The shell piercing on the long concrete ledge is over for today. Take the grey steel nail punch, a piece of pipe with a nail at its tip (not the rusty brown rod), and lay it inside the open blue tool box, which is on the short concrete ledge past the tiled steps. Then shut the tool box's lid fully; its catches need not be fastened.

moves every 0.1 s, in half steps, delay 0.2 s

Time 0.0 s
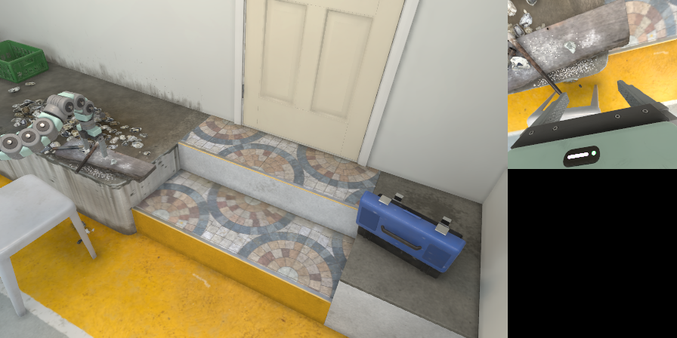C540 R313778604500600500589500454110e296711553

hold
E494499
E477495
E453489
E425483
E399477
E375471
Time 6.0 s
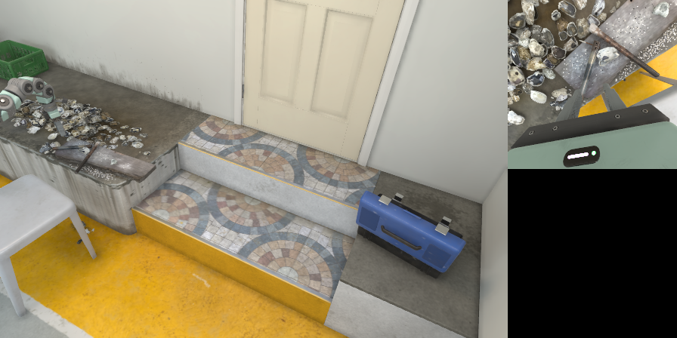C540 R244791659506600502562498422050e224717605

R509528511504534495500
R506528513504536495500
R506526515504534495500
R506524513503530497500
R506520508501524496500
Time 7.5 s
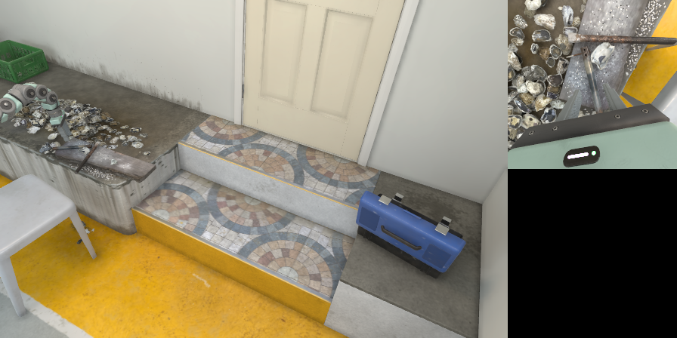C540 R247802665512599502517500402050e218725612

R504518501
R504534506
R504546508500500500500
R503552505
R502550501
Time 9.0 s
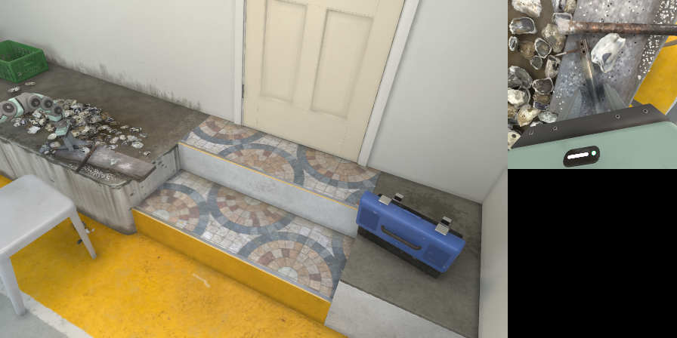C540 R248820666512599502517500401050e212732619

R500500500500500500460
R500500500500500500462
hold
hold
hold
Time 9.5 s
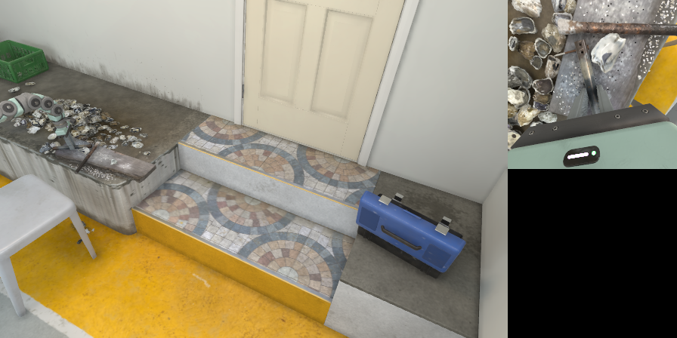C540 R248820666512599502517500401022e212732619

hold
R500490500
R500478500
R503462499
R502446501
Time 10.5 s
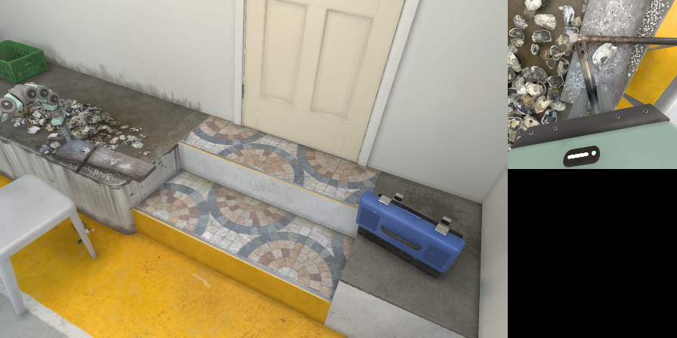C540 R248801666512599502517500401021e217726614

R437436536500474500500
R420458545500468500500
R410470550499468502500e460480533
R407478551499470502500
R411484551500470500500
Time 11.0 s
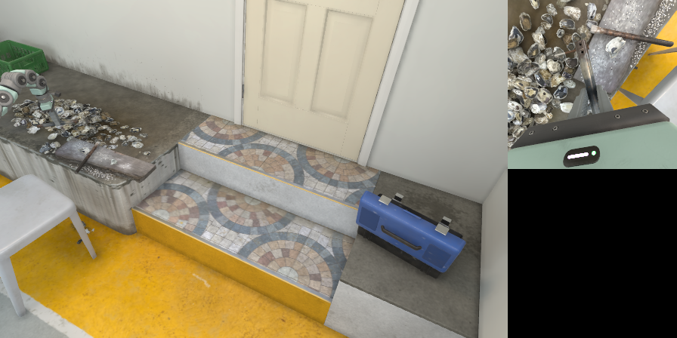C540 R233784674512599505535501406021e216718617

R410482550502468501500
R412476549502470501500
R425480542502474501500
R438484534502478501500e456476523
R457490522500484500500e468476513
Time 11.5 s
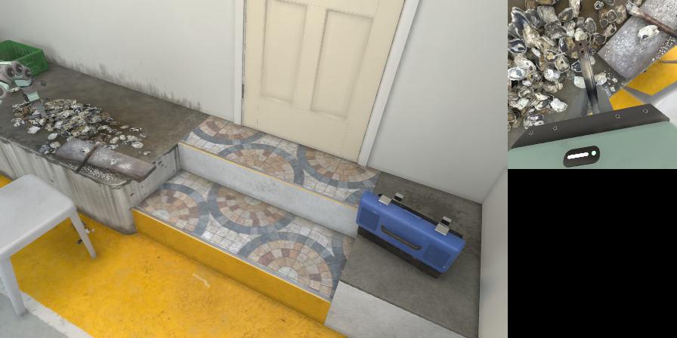C540 R209778687509599509559502419021e203715627

R475492513500492500500
R489496507
hold
hold
hold
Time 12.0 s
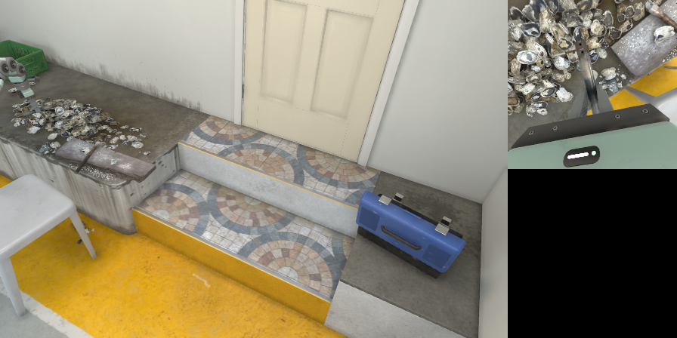C540 R201777692508599510567502425021e195712631

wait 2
B501499499
B504496497
B509491493
B514486489
B518482486
B522478483
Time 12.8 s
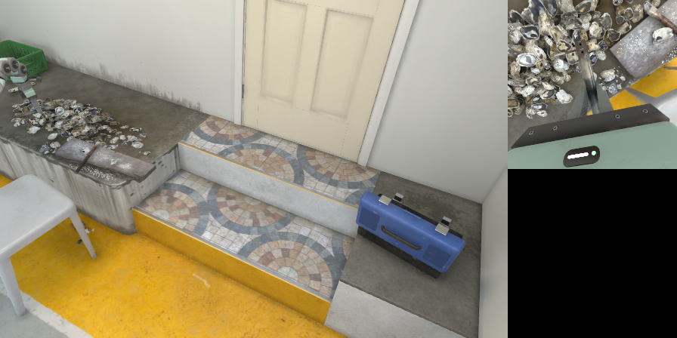C540 R204777692508599510566502425021e199712631

B526475479
B530471476
B533467473
B536463471
B540460469
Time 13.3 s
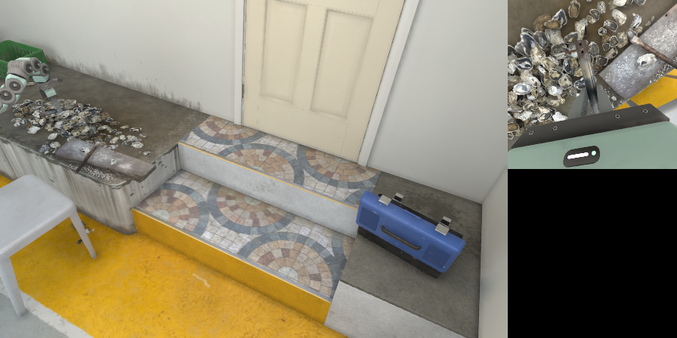C540 R234777695509599509560502420021e224712635

B542458467
B544456464
B546454463
B547452462
B548450461
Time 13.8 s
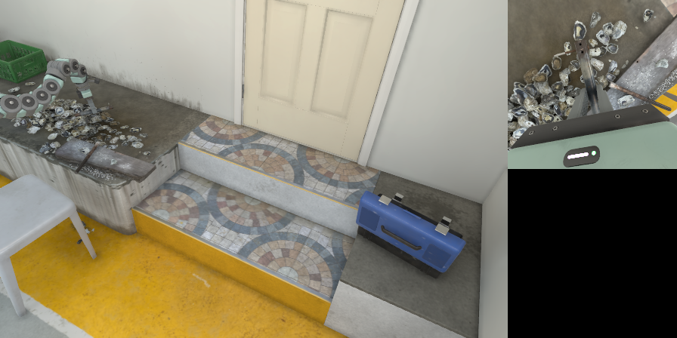C540 R285777696510599508549502413021e268712637

B549450460
B549450460
B549450461
B549450461
B548451461
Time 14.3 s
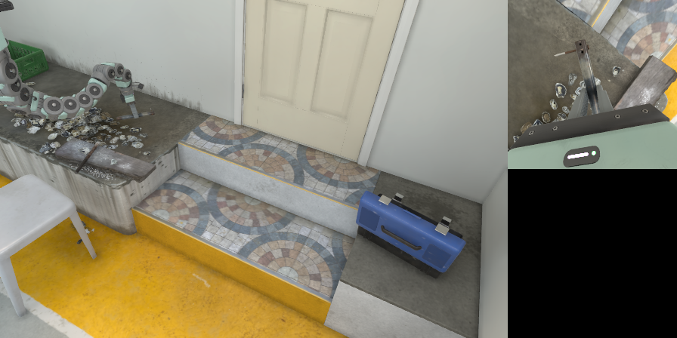C540 R347776687511599506535502407021e321712632

B546453462
B544455464
B542457466
B540459468
B538462470
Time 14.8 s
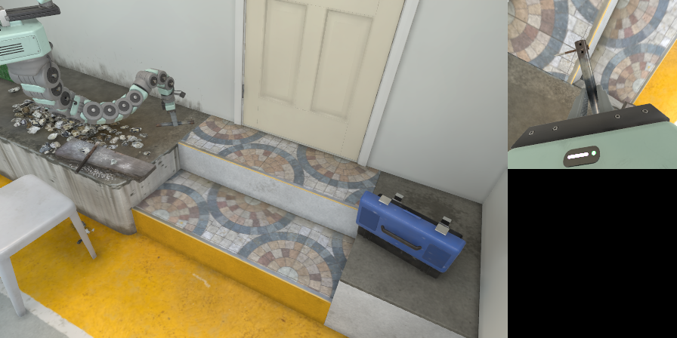C540 R405777670512599505521502402021e371712620

B535466472
B531470475
B527473478
B524477482
B520481485
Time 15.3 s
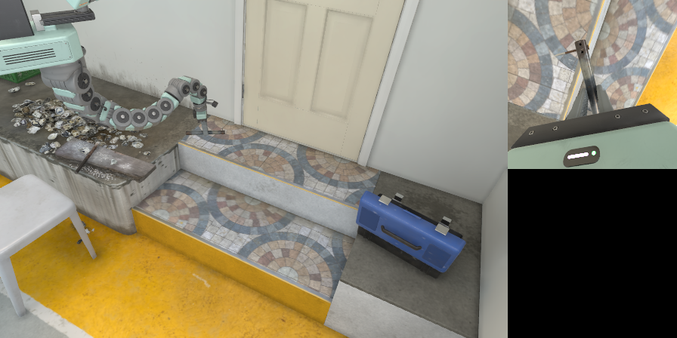C540 R448776651512599503510502400021e408712605

B515485488
B510489491
B506494495
hold
B504500498
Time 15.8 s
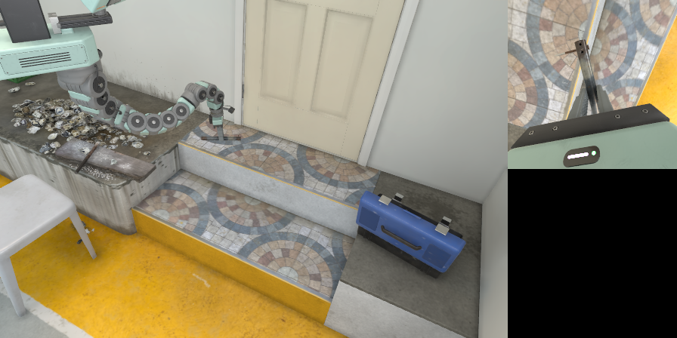C540 R468776640512599502504502400021e425712596

B510500494
B517499491
B524498487
B529497484
B534496481
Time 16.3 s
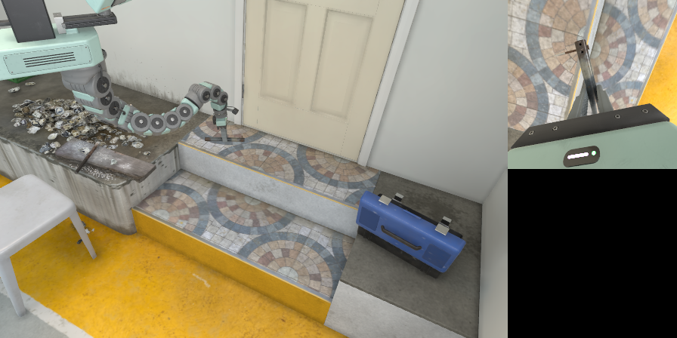C540 R474777639513599502502502400021e430712596

B540496478
B545496475
B550495472
B554494470
B557494468
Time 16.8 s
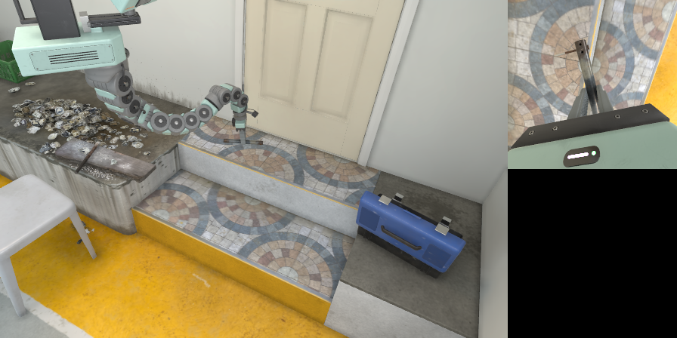C540 R500777635513599501494502400021e454712595

R503498501 B560494466
B563493465
B566493463
B568493462
B569493461
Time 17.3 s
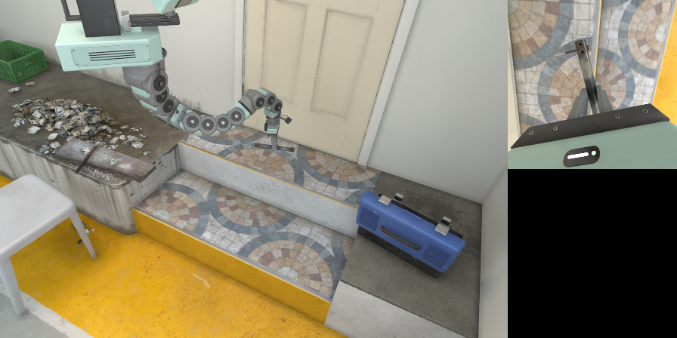C540 R542777624513599500482502402021e491712591

B570492461
B570492461
B570492461
B569492462
B567493463
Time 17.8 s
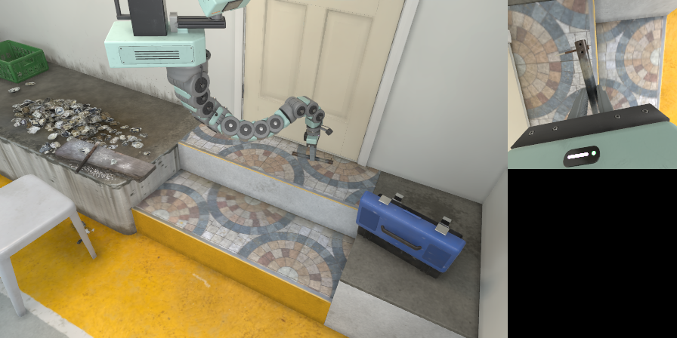C540 R590777603512599498467502406021e534712579

B565493463
B563493464
B560494467
B556494469
B552495471
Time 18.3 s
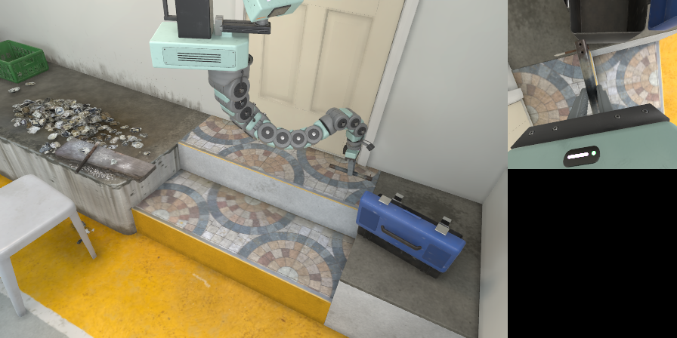C540 R632777577512599496453502412021e573712561

B548495473
B541491476
B534488479
B529488482
B525491485
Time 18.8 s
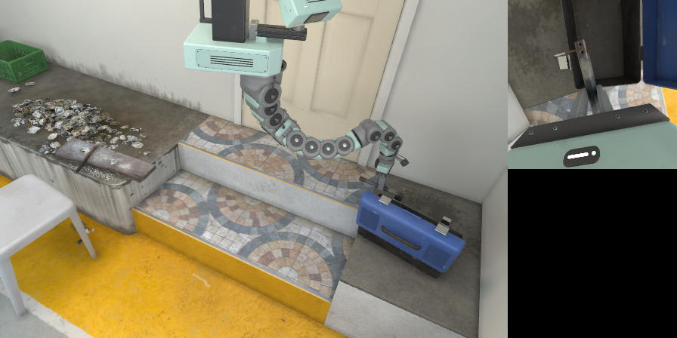C540 R662776553512599495444502417021e601712543

B519494488
B513496492
B508498496
hold
hold
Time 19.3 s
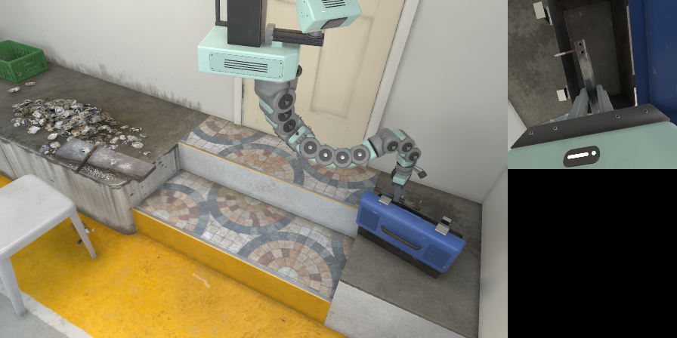C540 R673776537511599494440502420021e612712531

hold
hold
hold
hold
hold
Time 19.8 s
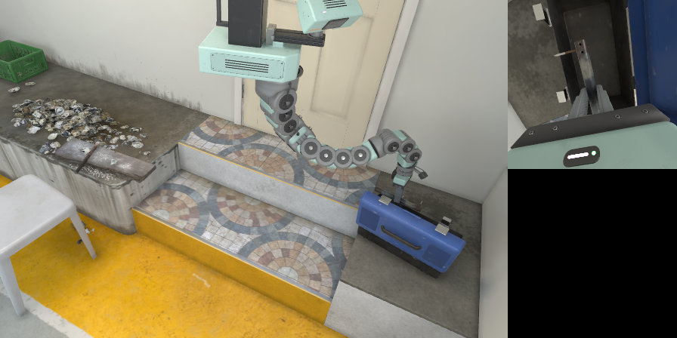C540 R673777536511599494439502420021e612712530

R500502500
R500512500e500512500
R500528500e500528500
R500538500e500540500
R500534500e503538499
R500522500
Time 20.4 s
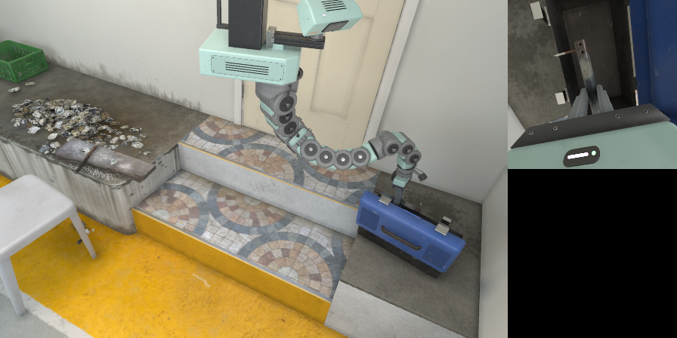C540 R673780536511599494439502421021e612715530

hold
hold
hold
hold
R505508496
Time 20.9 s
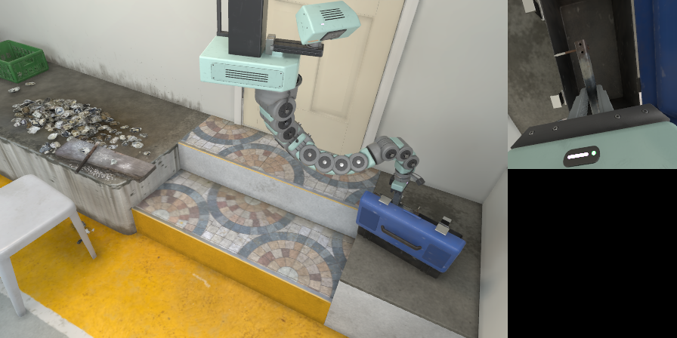C540 R673785536511599494439502420021e612720530

R511518488500502500500
R517536478499504502500
R521554471497506501500
R521576475
R515592481498502499500
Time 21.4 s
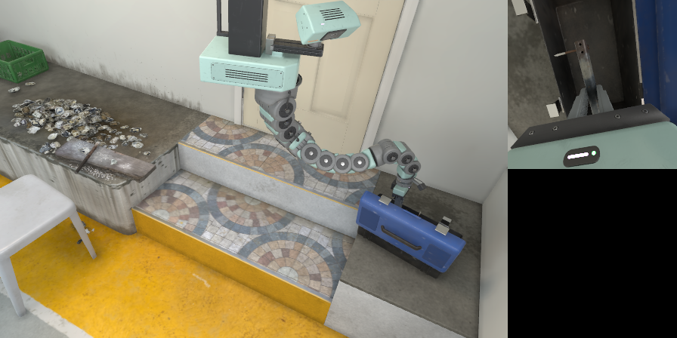C540 R676791533510599494438501422021e614722532

R508594491
R504586497
R501572498
R500560500
R503544502
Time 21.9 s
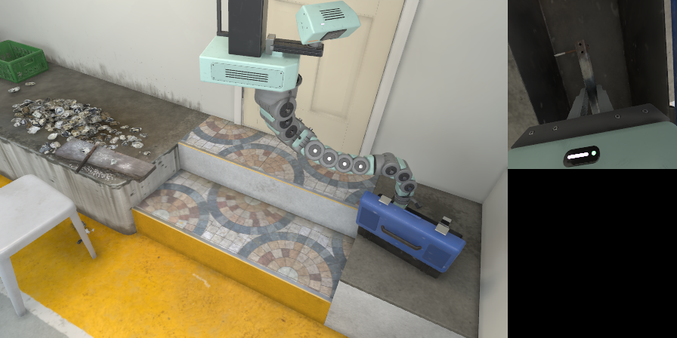C540 R678814529509599493437500423021e617730539

R499538502
R500526500
R499518497
R500510500
hold
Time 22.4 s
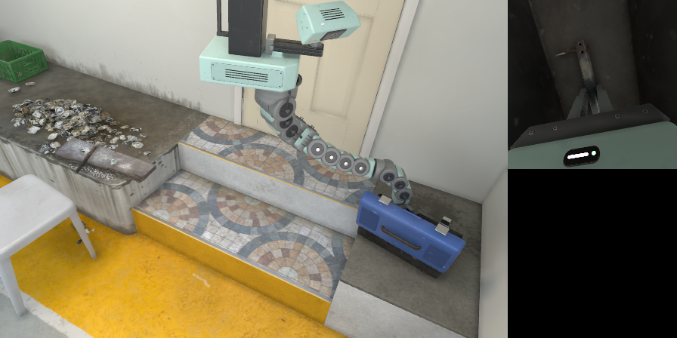C540 R678825530510599492437501423021e619734542

hold
hold
hold
R500500500500500500518
hold
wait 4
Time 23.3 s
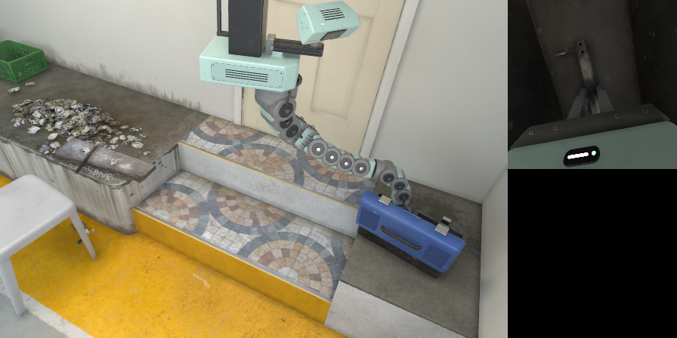C540 R678826530510599493437500423021e619734543

hold
hold
R500500500
hold
R501494498
R501486498
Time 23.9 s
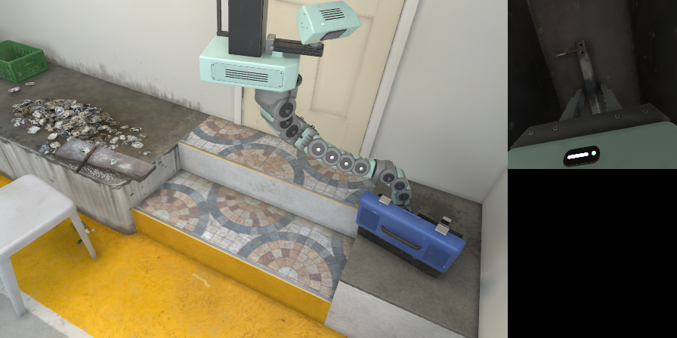C540 R678826530510599492437501423039e619734543

R500470500
R497452501
R500430500501500498461
R503414504500500496500
R506406515500502491500
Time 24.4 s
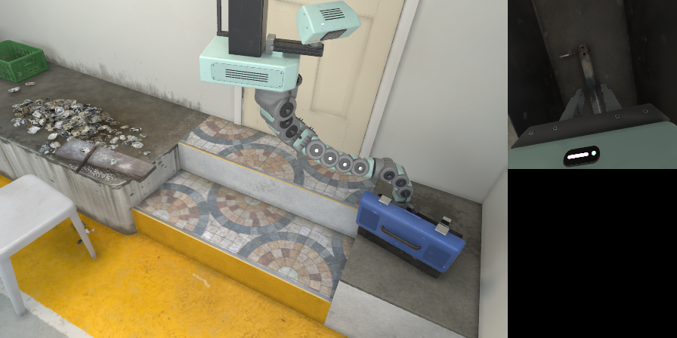C540 R678819530510599492437501423039e617733540

R503410531500502488500
R503424548499502481500
R505448565499504474500
R500468569498506471500
R499480566499506474500e465508505
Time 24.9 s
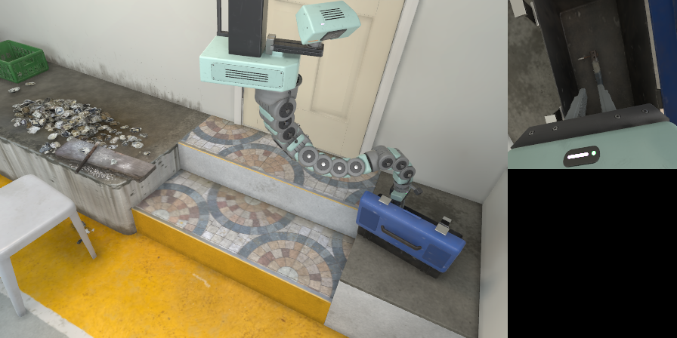C540 R679796536521597491436507423022e610729532

R503484552500504479500
R504488534501502487500
R503490520500502491500
hold
hold
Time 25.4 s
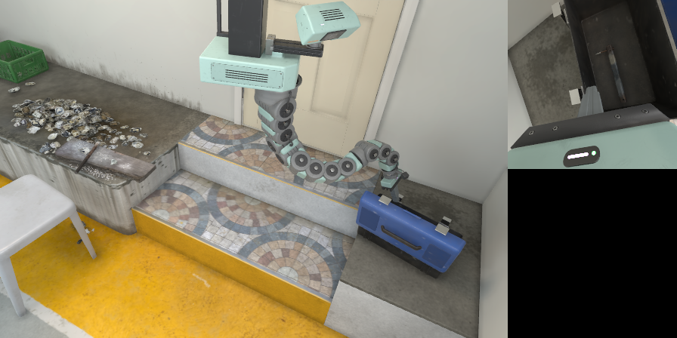C540 R679790550540591488436519425000e602731533

hold
hold
R506504506
R511506513
R517508523
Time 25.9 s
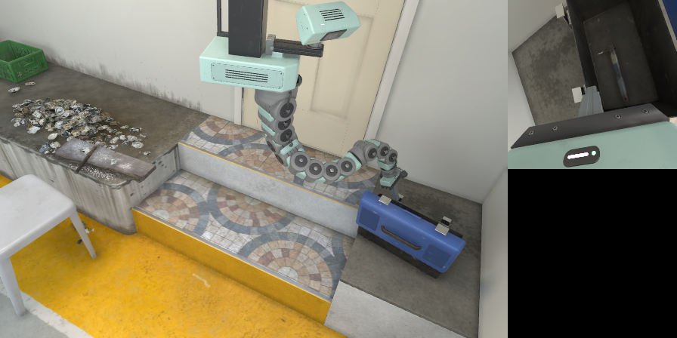C540 R680790551542590488436520426000e601732533

R519508527
R518506524
R513504517
R512502502
R516500488499498497500
